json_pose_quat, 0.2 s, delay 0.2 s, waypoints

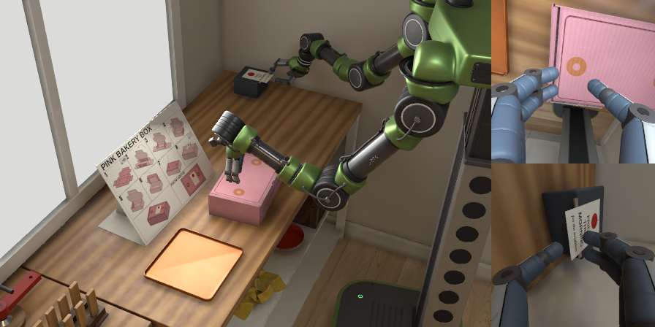R 637 -680 98, 82 -15 -55, 54 -10 84, 24, tips 0 -21 145, 12 20 146, -12 20 146. L 594 76 163, 0 0 -100, -3 -100 0, 34, tips 0 26 145, 12 -25 147, -12 -25 147. Base. Camera 163 1589 1414, 20 -77 -61, -97 -26 0
{"right": {"position": [0.637, -0.680, 0.098], "rotation": [0.364, 0.674, 0.566, 0.305], "gripper": 0.024, "thumb": [0.000, -0.021, 0.145], "index": [0.012, 0.020, 0.146], "middle": [-0.012, 0.020, 0.146]}, "left": {"position": [0.594, 0.076, 0.163], "rotation": [0.000, 1.000, -0.014, 0.001], "gripper": 0.034, "thumb": [0.000, 0.026, 0.145], "index": [0.012, -0.025, 0.147], "middle": [-0.012, -0.025, 0.147]}, "base": [0.000, 0.000, 0.000]}

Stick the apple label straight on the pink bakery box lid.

{"right": {"position": [0.662, -0.686, 0.080], "rotation": [0.364, 0.675, 0.566, 0.305], "gripper": 0.016, "thumb": [0.000, -0.017, 0.146], "index": [0.012, 0.015, 0.146], "middle": [-0.012, 0.016, 0.146]}, "left": {"position": [0.595, 0.075, 0.163], "gripper": 0.033, "thumb": [0.000, 0.026, 0.146]}}
